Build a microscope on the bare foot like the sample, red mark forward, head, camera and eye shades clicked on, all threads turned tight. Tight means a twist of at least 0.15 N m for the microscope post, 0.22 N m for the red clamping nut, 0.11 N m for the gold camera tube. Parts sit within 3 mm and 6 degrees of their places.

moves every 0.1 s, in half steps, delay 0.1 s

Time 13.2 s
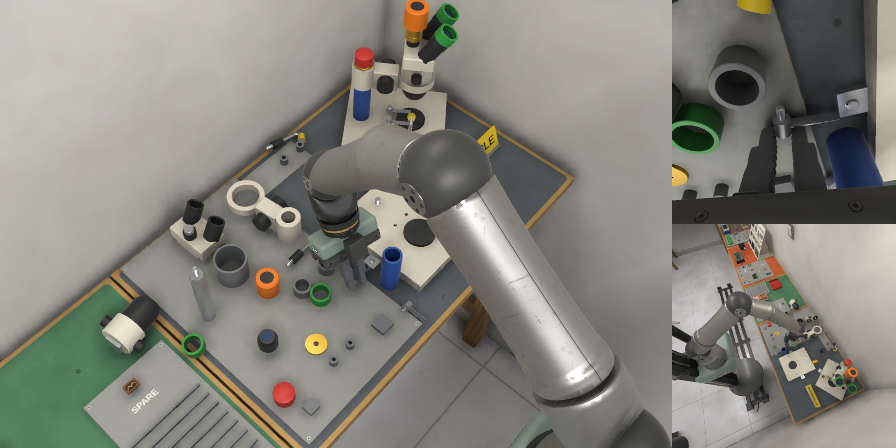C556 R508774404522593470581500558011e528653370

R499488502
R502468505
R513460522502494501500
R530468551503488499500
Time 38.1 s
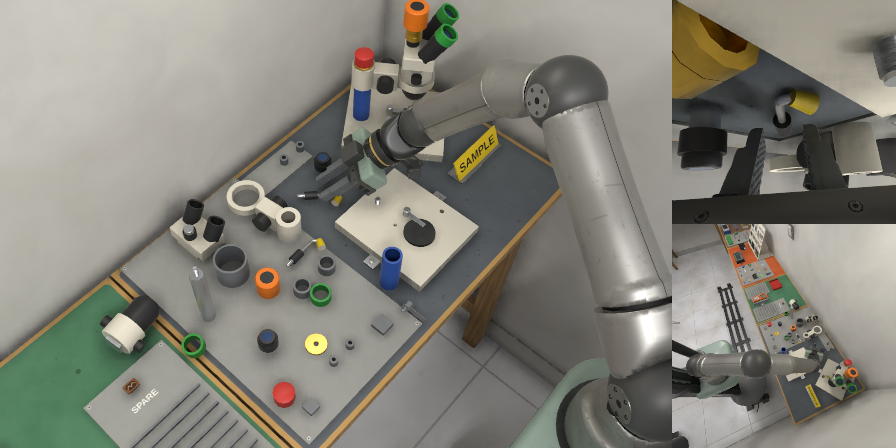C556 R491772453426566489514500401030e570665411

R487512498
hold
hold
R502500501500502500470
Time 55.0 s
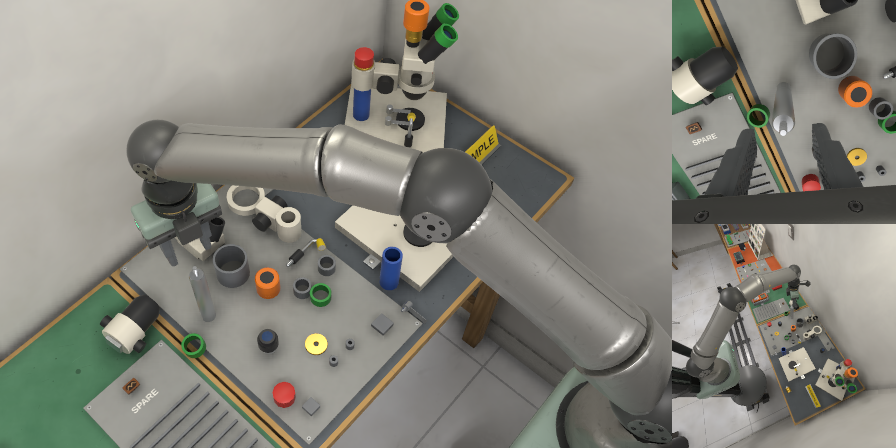C556 R444730392500600500584500554044e527651362

hold
hold
R504516497500500500495
R505536494
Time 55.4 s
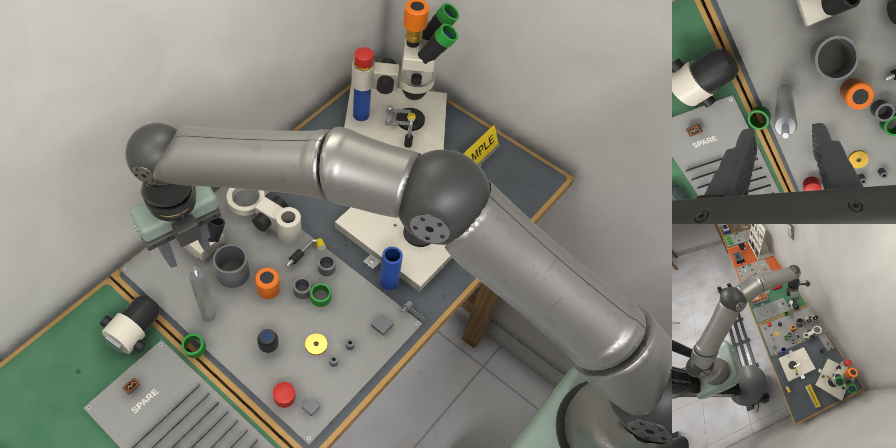C556 R444730392500600500584500554044e527652362

R507554490
R507562490
R505560494
R501552498
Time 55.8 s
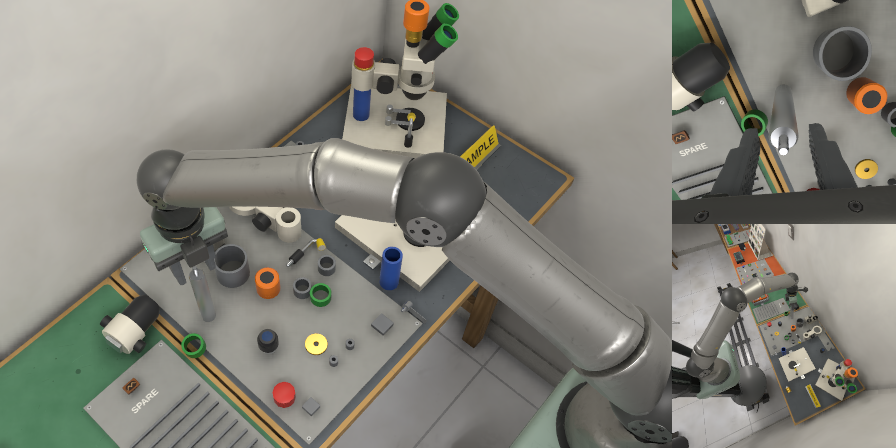C556 R445742390500600500584500554039e526653362

R500540500
R500526500
R500512500
hold
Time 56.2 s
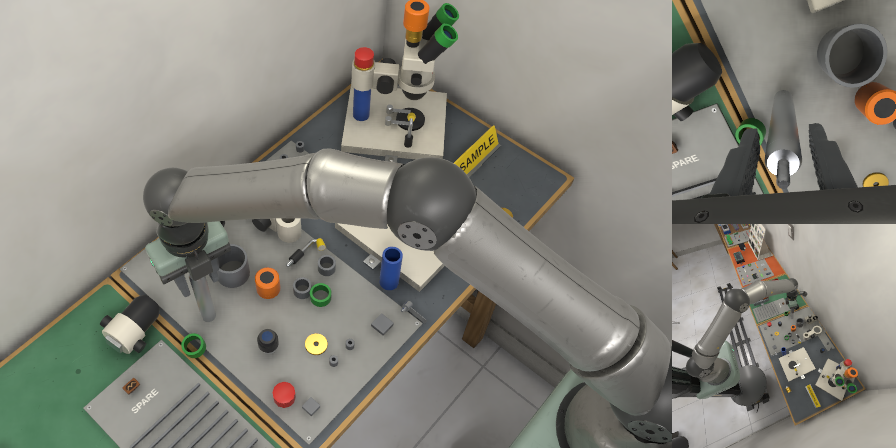C556 R445750390500600500584500554039e524656362

hold
R501498498
R502498496
hold
hold
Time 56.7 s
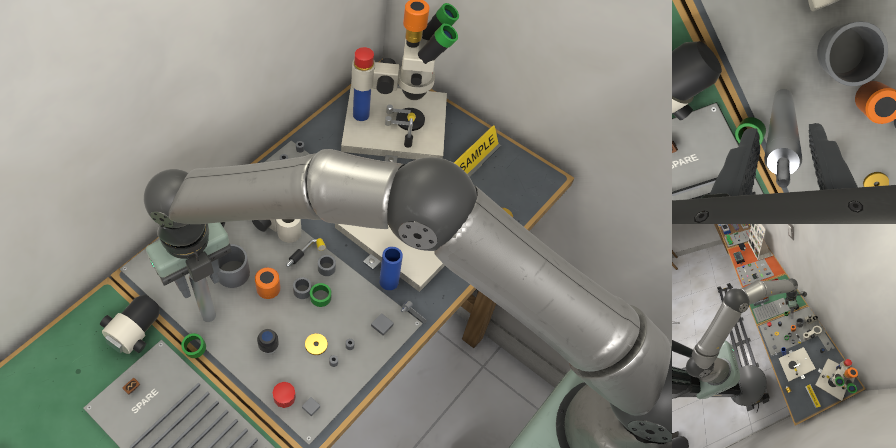C556 R445750390500600500584500554039e524655362

hold
R502500501499500502461
hold
hold
hold
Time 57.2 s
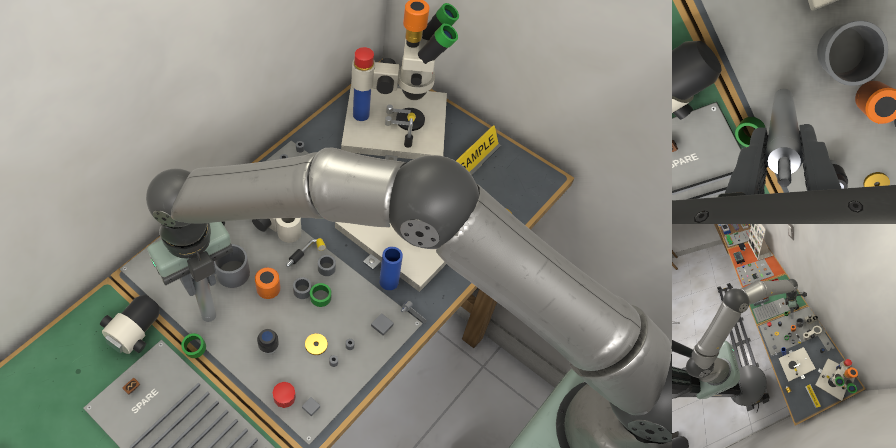C556 R446750390499600500584501554024e524655362

R498488499
R500468500
R504450504500498500500
R514442512
R534442526500494500500
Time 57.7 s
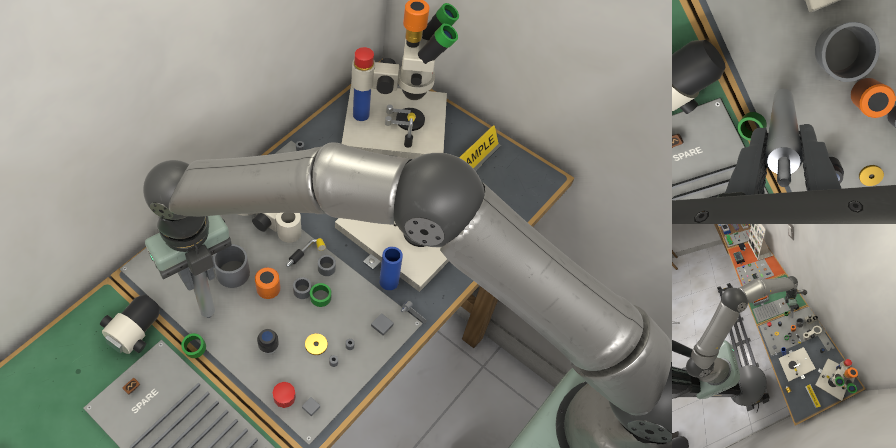C556 R446744390499600500584501554024e526652362

R556444544500492500500
R575452560500490500500
R588464569501488498500
R594474575501486498500
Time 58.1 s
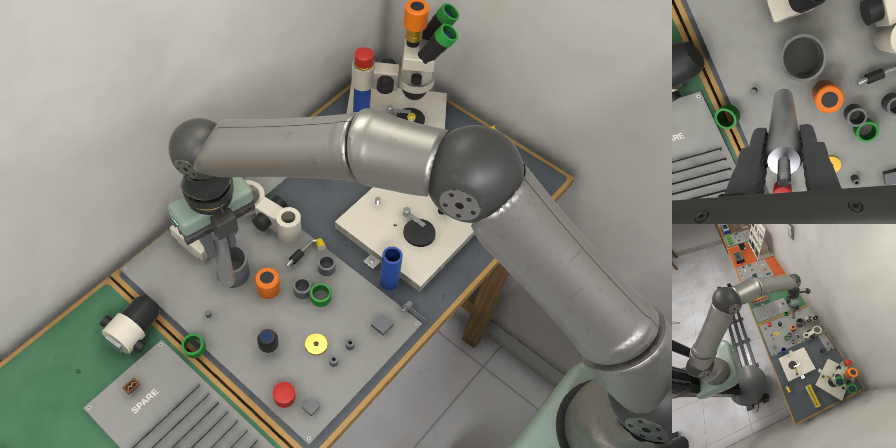C556 R457732399499600500581501559024e536643365

R596486576500486500500
R598494577500488500500
R598496577500488500500
R595500577499488497500
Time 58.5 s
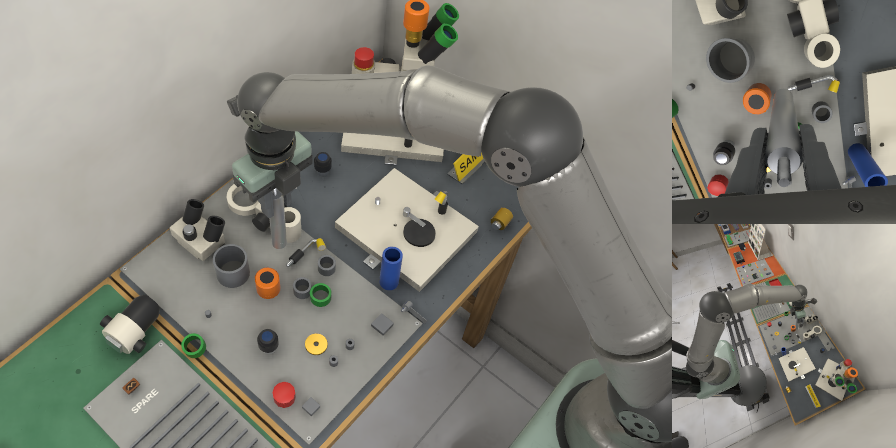C556 R479729415499600500574500567024e549635370

R595502577501488498500
R596508576500486500500
R596514576500486500500
R590524570501488498500
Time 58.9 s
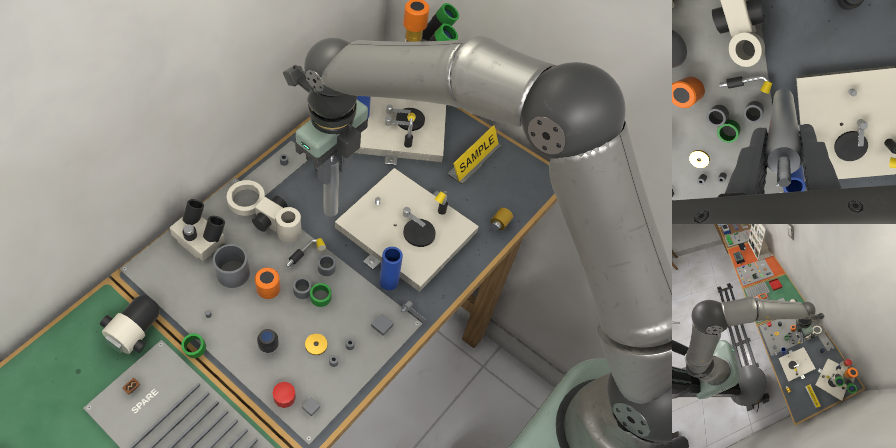C556 R500730432499600500567500574024e559633375

R578530562501490498500
R558534545500492500500e525512535
R530538524
R512528508
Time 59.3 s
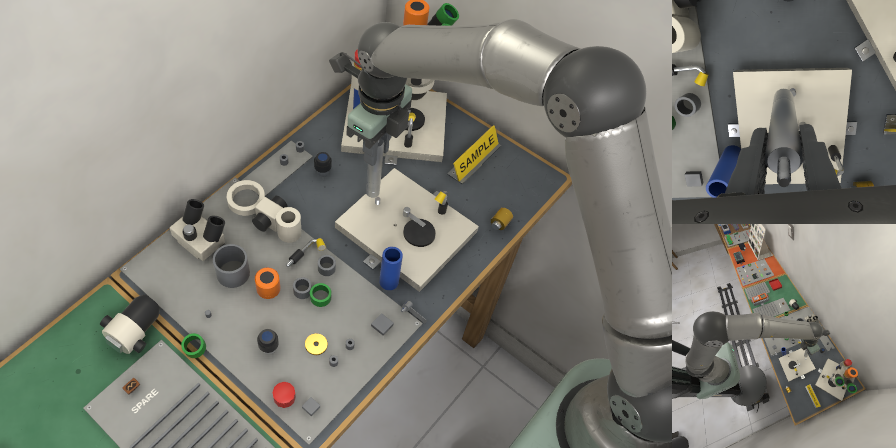C556 R517736446500600500561500579024e566634383

hold
hold
hold
R500500500
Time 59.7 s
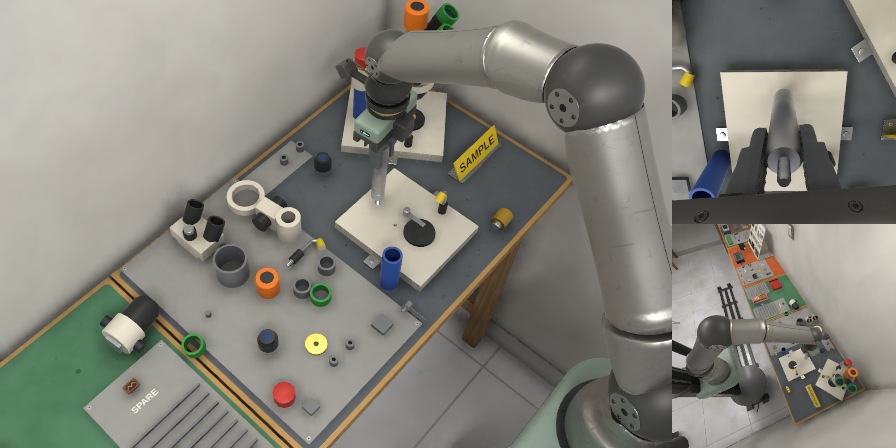C556 R518740447500600500561500579024e566635385

R500502500
R500506500
R500510500
R500510500
R500510500
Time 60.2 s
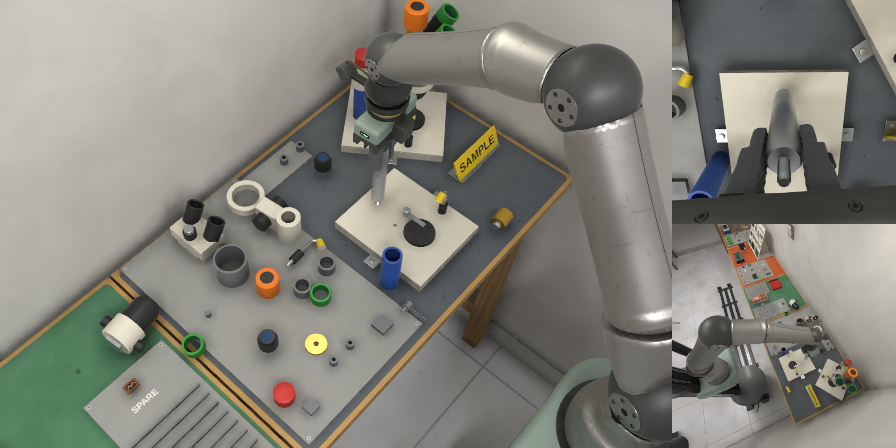C556 R518741447500600500561500579024e566636385

R500508500501498498500
R500508500
R500510500500500500500
R500510500
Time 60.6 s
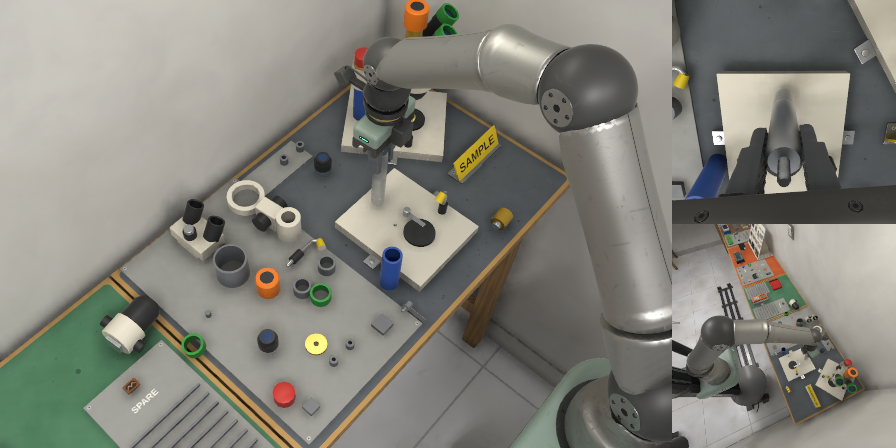C556 R518743447501600500560499580024e565637386

R500506500
R500500500
hold
hold
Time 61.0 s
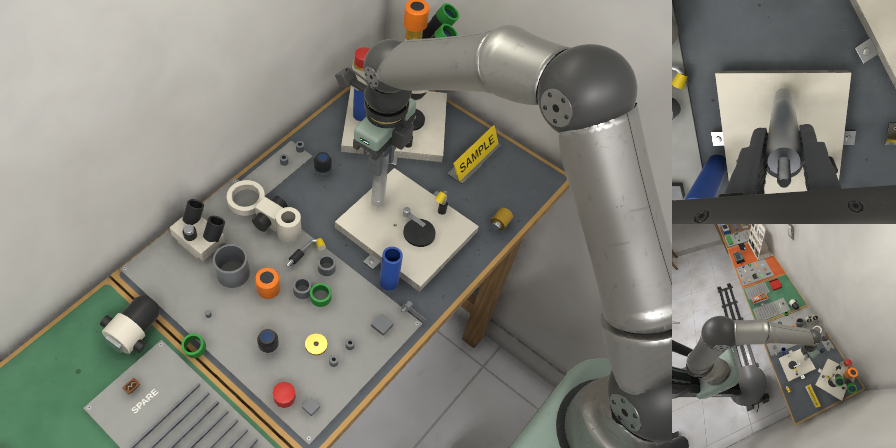C556 R519744447500600500561500580024e565637386

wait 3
R497500501500526500500
R497500501500554500500
R497500501500582500500
R497500501500602500500
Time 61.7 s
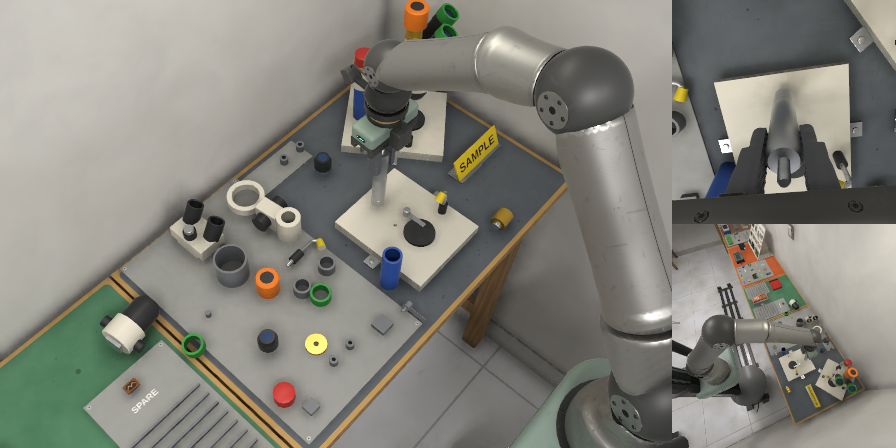C556 R519744446501600500575500566024e564637385

R497500501500610500500
R497500501500612500500
R497500501500612500500
R497500501500612500500
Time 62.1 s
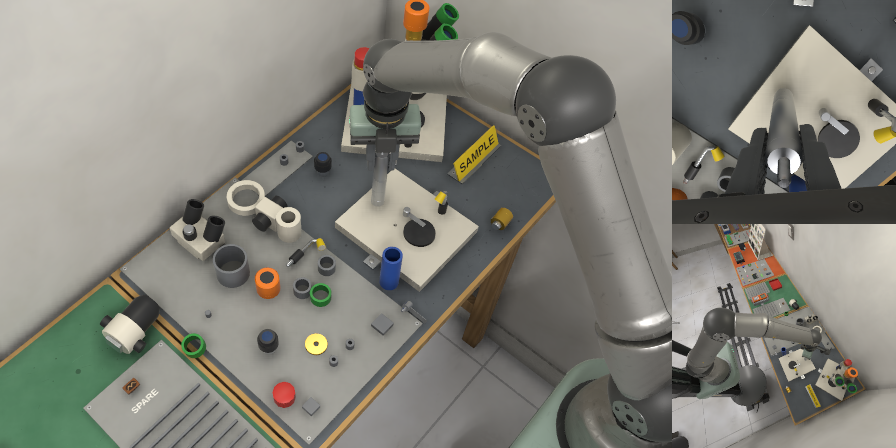C556 R518744446500600500600500493024e558637381

R496500503500612500500
R496500503500612500500
R496500503500612500500
R496500503500612500500
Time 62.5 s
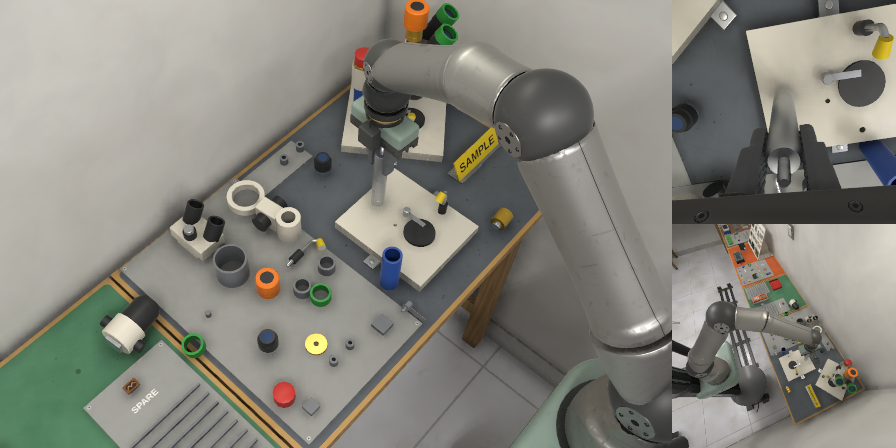C556 R518744447500600499561500421024e552638378

R496502503500612500500
R498502504500610500500
R498502504500610500500
R498502504500612500500
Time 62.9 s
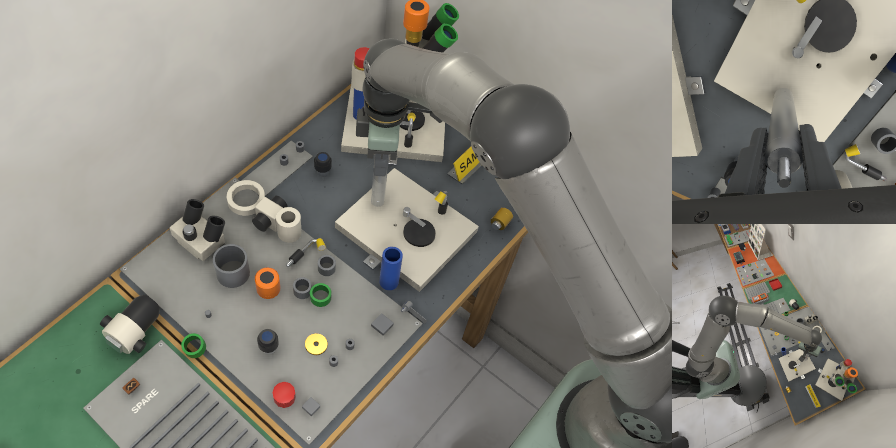C556 R518744447500600500481500402024e545640374

R499502502500612500500
R499502502500604500500
R499502502500566500500
R497502501500524500500
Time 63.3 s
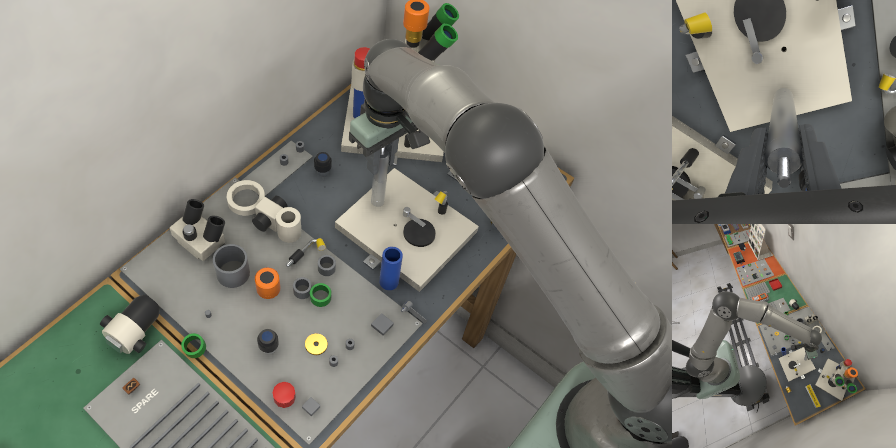C556 R518744447499600500416500446024e539643370

hold
hold
R500500500
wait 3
R500500500500500500510
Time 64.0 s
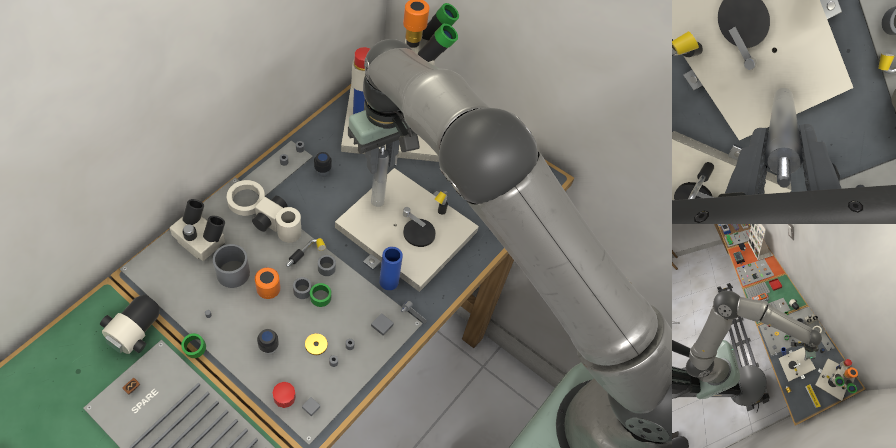C556 R518745447500600500410500456024e538643369

hold
hold
hold
R500500500500498500500
R499502502500480500500
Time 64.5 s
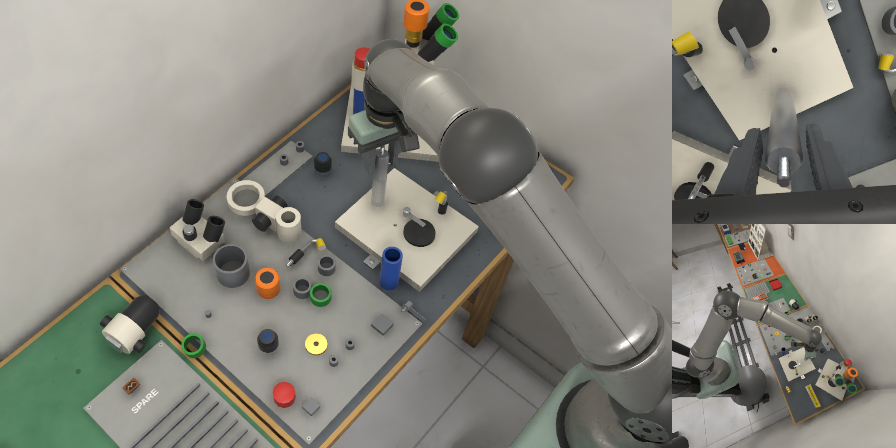C556 R518745447500600500410500456034e538643369

R497502501500454500500
R499500502500426500500
R500500500500404500500
R500500500500396500500
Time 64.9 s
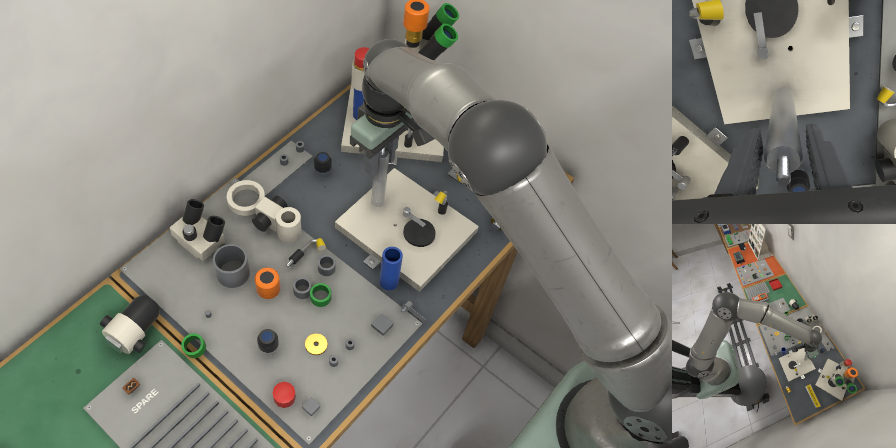C556 R518745447500600500437500422034e540642371

R500500500500392500500
R500500500500392500500
R500500500500392500500
R500498500500392500500
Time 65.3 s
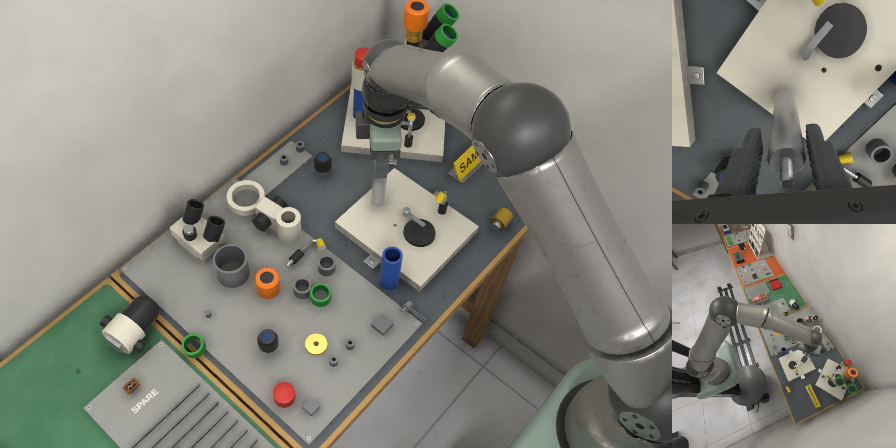C556 R518745447500600500513500401034e547640375

R500498500500392500500
R500500500500392500500
R500500500498392499500
R500500500498392499500
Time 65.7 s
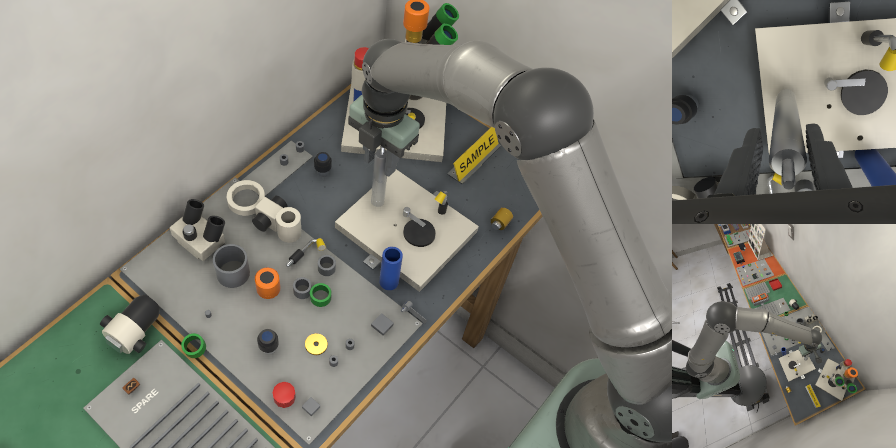C556 R518745447500600500582500443034e553638378

R500500500500392500500
R500500500500392500500
R500500500500392500500
R500500500499392502500
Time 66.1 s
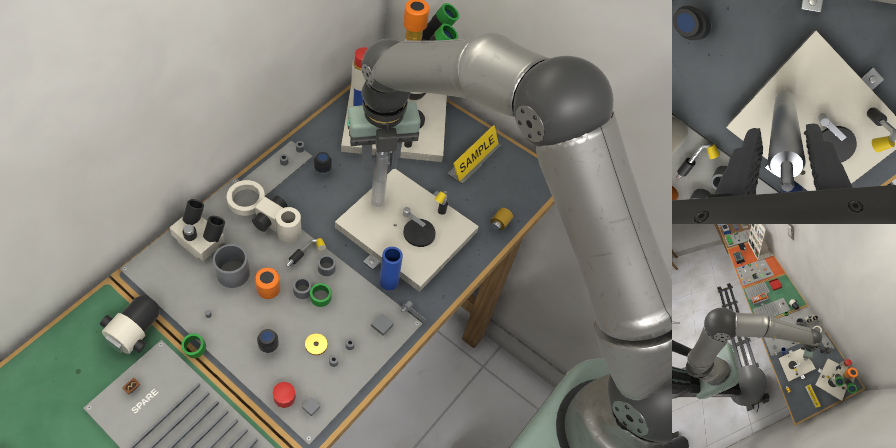C556 R518745447501600500598499521034e558638382

R501500498500392500500
R500500500500392500500
R500500500498390499500
R502500501498390499500
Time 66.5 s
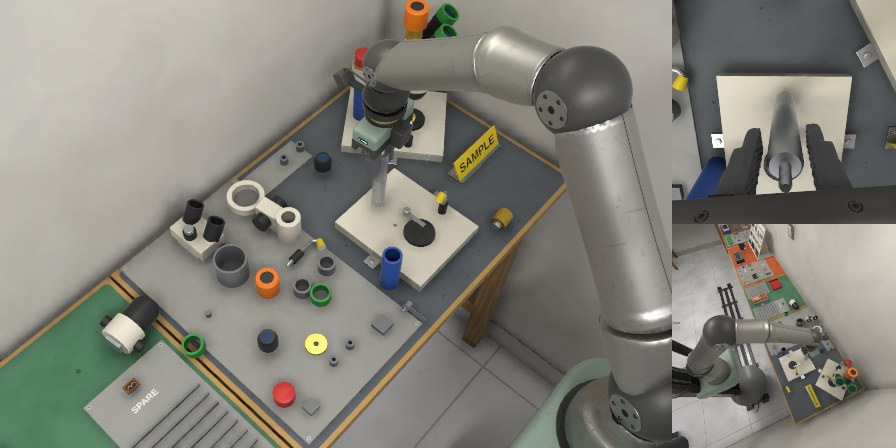C556 R518744447500600500551500586034e564637386

R500500500500392500500
R500500500500392500500
R500500500500392500500
R499500502500392500500
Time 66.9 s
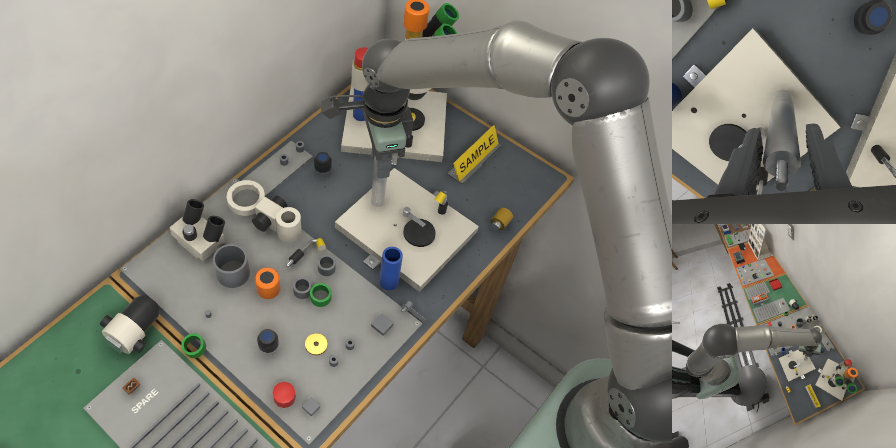C556 R518745447501600500471500596034e570638390

R500500500500392500500
R500500500499392502500
R500500500499396502500
R500500500500430500500e523510516
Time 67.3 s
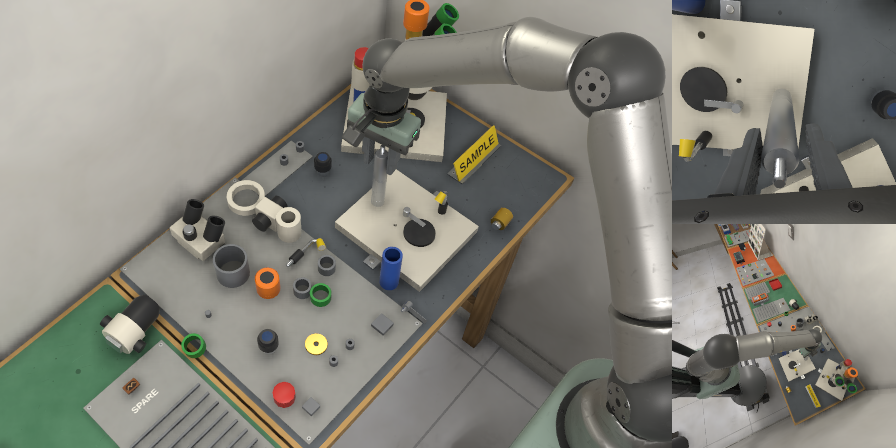C556 R518744447500600500410500544034e576640394

R498502499500472500500
R500500500
hold
hold
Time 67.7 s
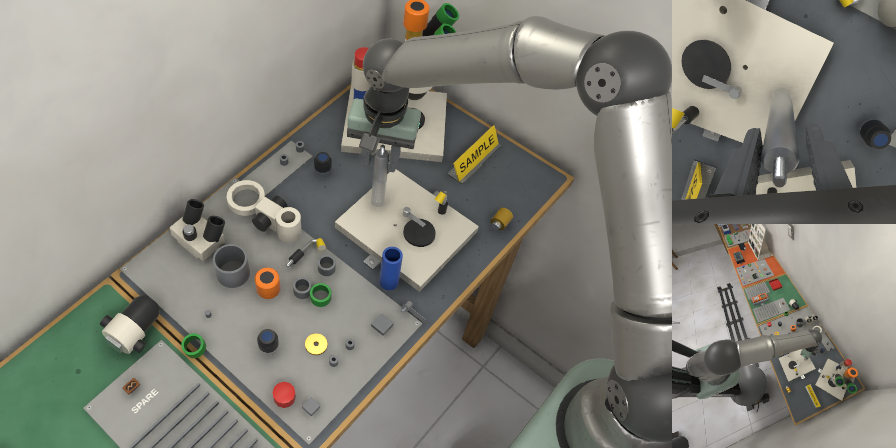C556 R518744447500600500403500523034e579641397

hold
R500500500500500500466
hold
hold
hold
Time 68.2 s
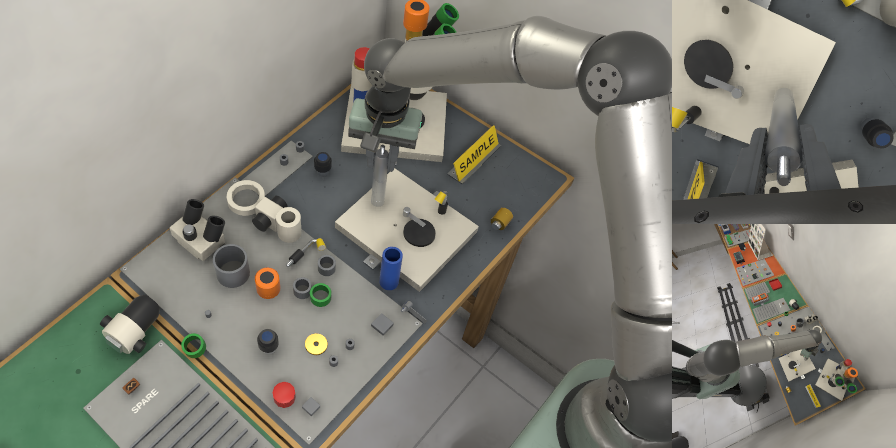C556 R519744447500600500403500524024e579641396

R497500501500510500500
R497500501502532501500
R497500501502560501500
R498502499500586500500
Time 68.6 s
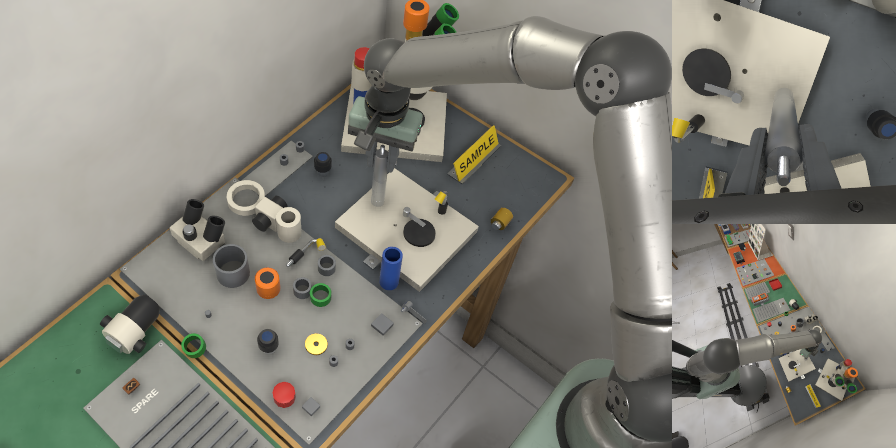C556 R519744447500600500408500539024e578641396

R498500499502602501500
R498500499500610500500
R498502499500610500500
R498502499500610500500
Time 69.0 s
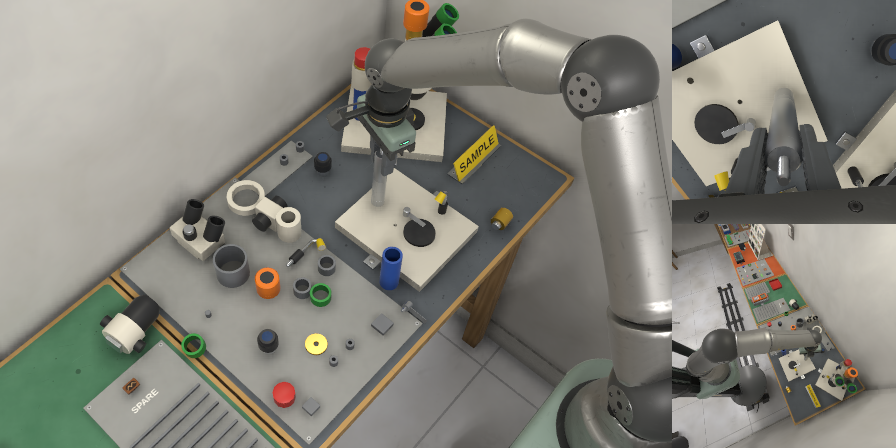C556 R519744447500600500461500592024e573639392

R498500499501610498500
R497500501501610498500
R497502501500610500500
R497500501501610498500
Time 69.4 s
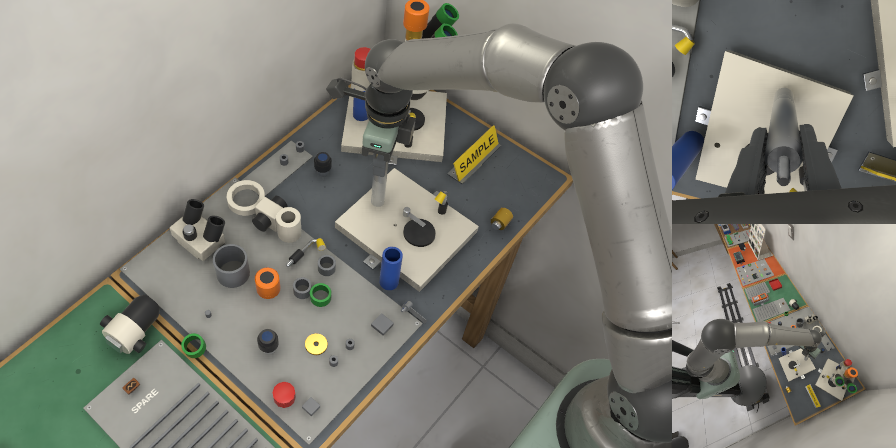C556 R519745447500600500541500591024e567637387

R497500501501610498500
R499500502501610498500
R499500502500610500500
R499500502500612500500
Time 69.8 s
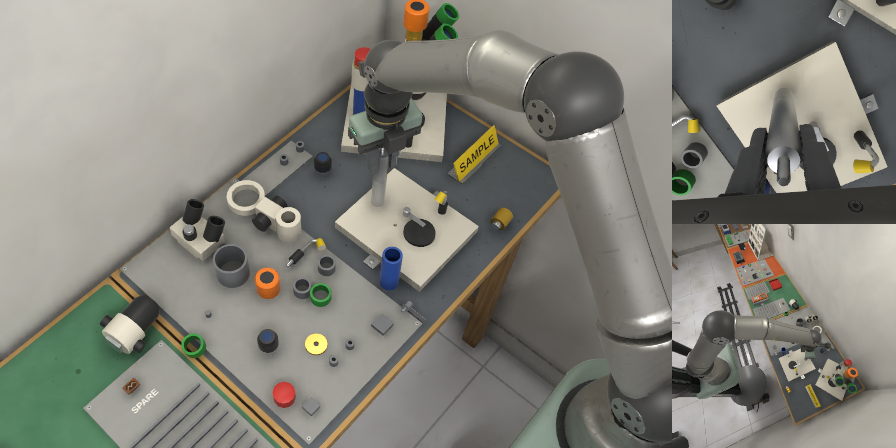C556 R519745446500600500595500533024e561637383

R499500502500612500500
R501500503500610500500
R501500503500608500500
R501500503498608499500
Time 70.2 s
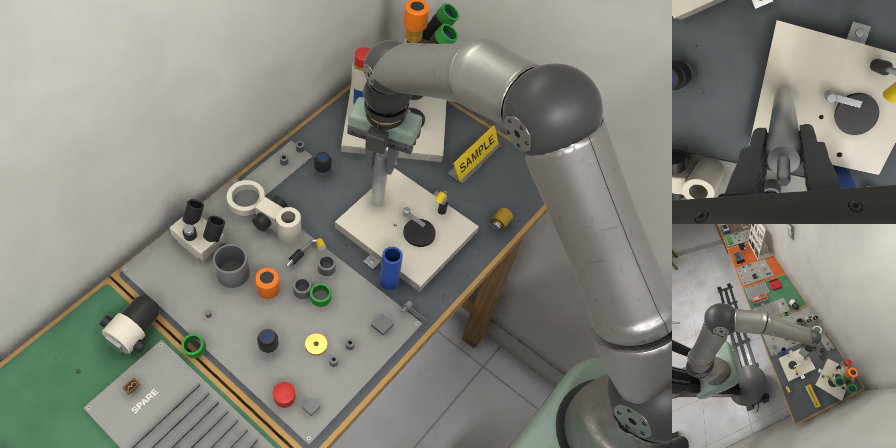C556 R518745446500600500588500452024e555637379

R501500503498610499500
R502500501500610500500
R504500502500608500500
R504500502498608499500
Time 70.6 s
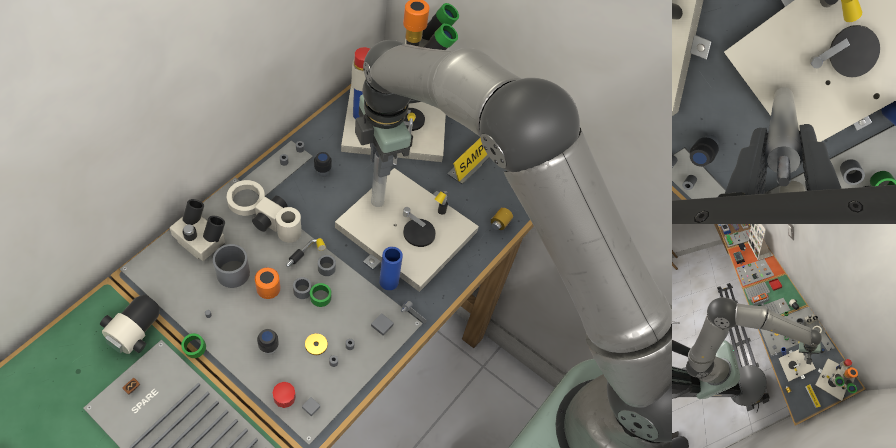C556 R518745447499600500524500403024e549639375

R504500502498608499500
R503500499498608499500
R503500499498610499500
R503500499498610499500e476512486
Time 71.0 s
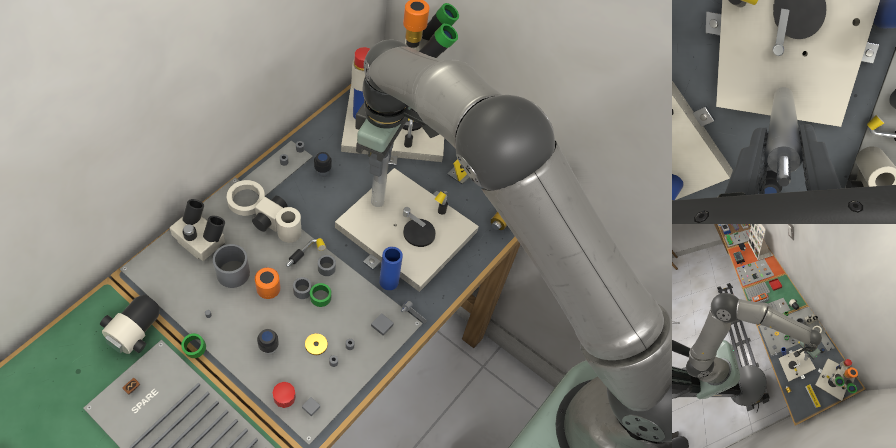C556 R518745447499600500445500416024e542641372

R503500499498592499500
R501500498498550499500
hold
hold
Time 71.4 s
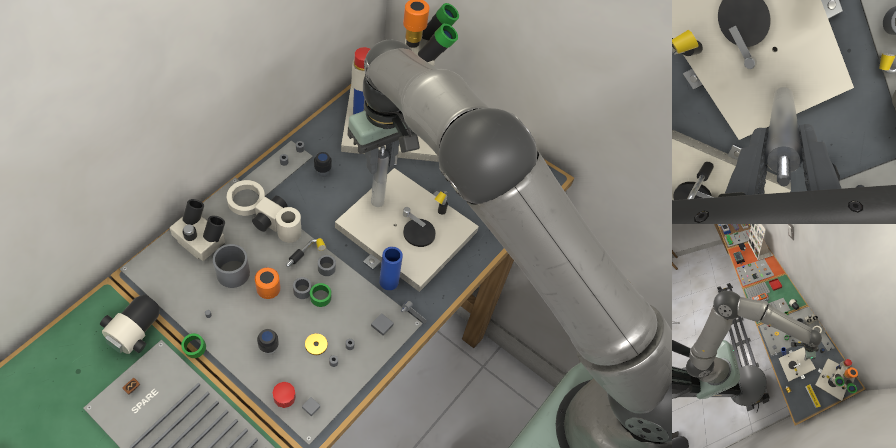C556 R518745447500600500410500456024e538644369

R501500498500498500510
hold
R501500498498500499500
hold
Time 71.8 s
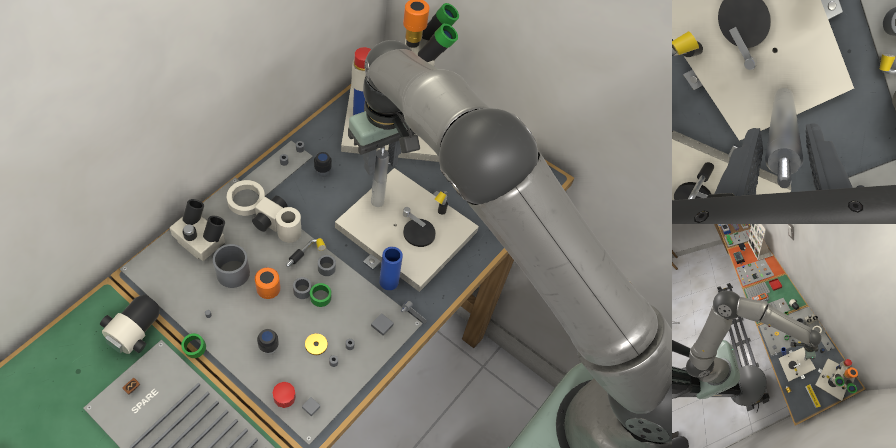C556 R518745447500600500411500455034e538643369

R500500500500498500500
R500500500500480500500
R500500500500454500500
R502500501500426500500
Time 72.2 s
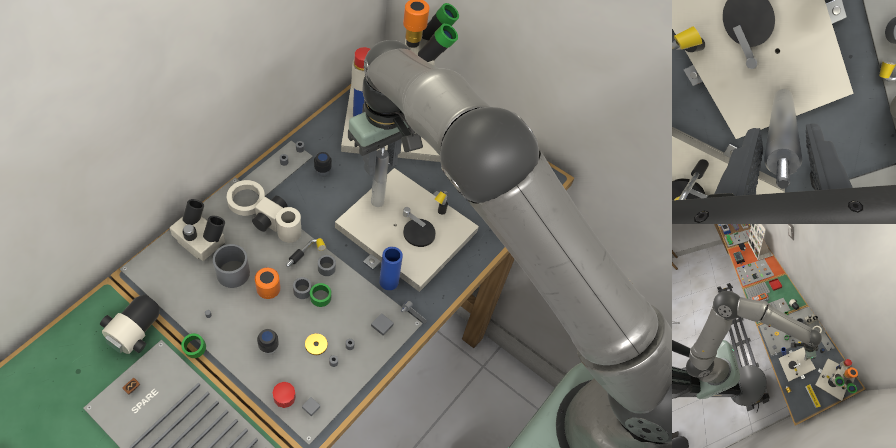C556 R518745447500600500416500446034e538643369

R500500500500404500500
R500500500500396500500
R500500500500392500500
R500500500500392500500
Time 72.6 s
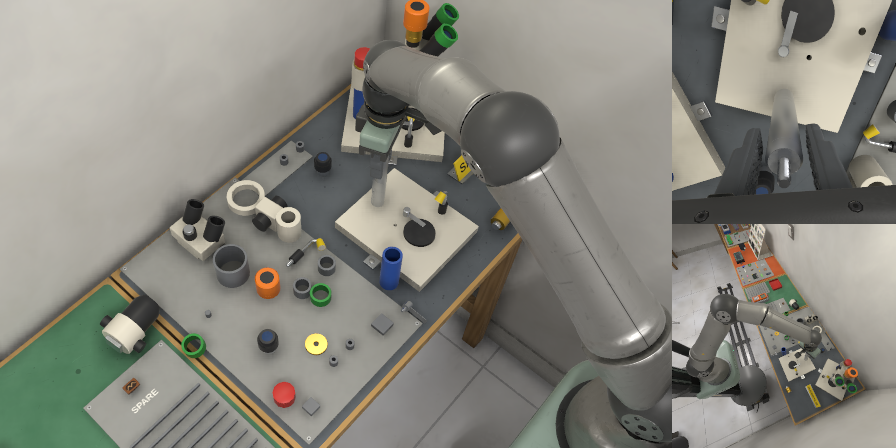C556 R518745447500600500473500404034e544641372

R500500500499392502500
R500500500499392502500
R500500500500392500500
R500500500500392500500
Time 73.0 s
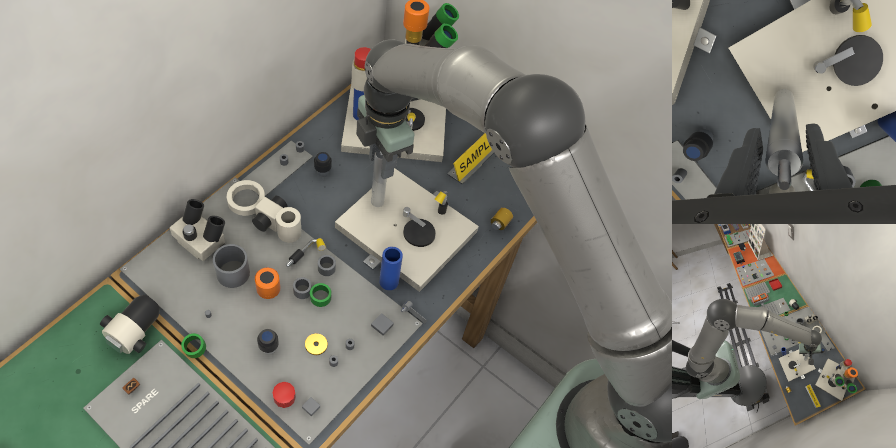C556 R519745447500600500552500415034e550639377

R500500500500392500500
R500500500500392500500
R500500500500392500500
R502500501500392500500
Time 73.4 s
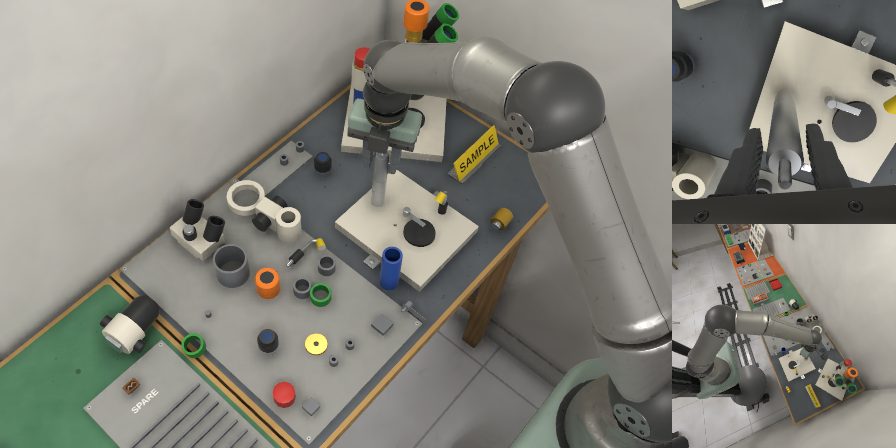C556 R518745447500600500598500480034e556638380

R501500498500392500500
R498500499500392500500
R500500500500392500500
R502500501500390500500
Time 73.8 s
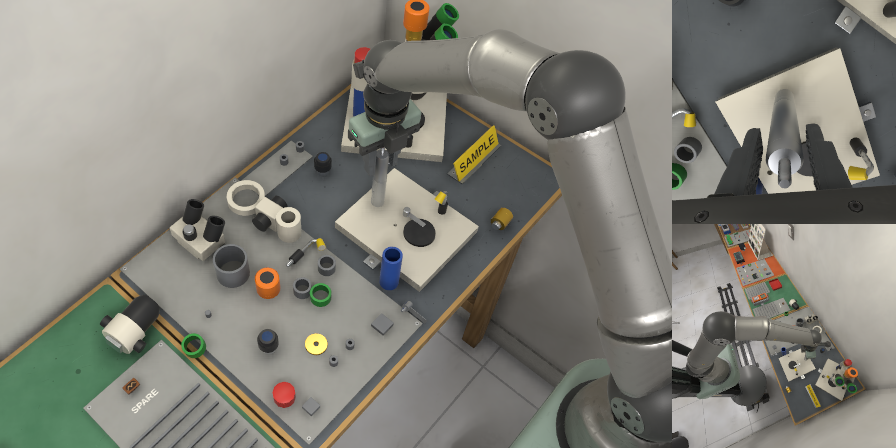C556 R518745447500600500581500559034e562637384

R500500500500392500500
R500500500500392500500
R500502500500392500500
R500500500500392500500
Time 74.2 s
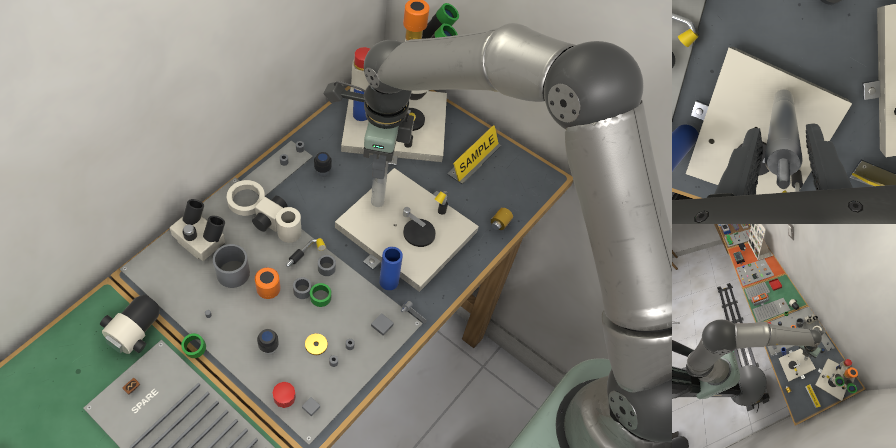C556 R518745447500600500512500599034e567638388

R500500500500392500500
R500500500500392500500
R500500500500392500500
R500500500500392500500
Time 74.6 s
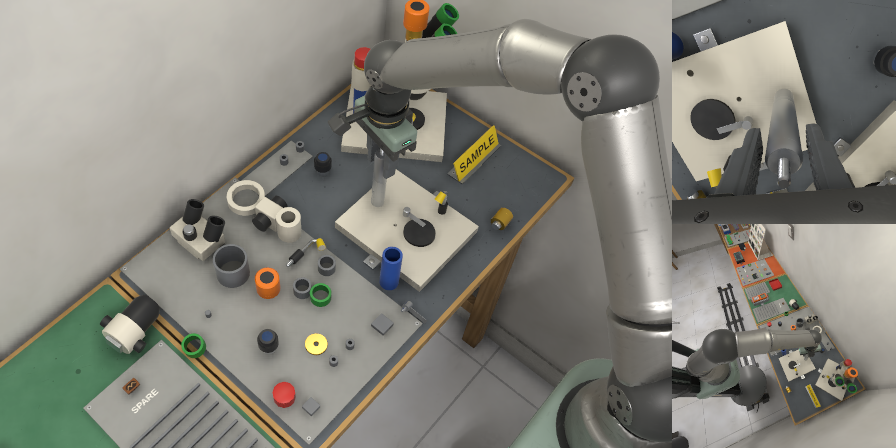C556 R518745447500600500435500576034e573639392

R500500500500396500500
R500500500500430500500
R500500500500472500500
hold
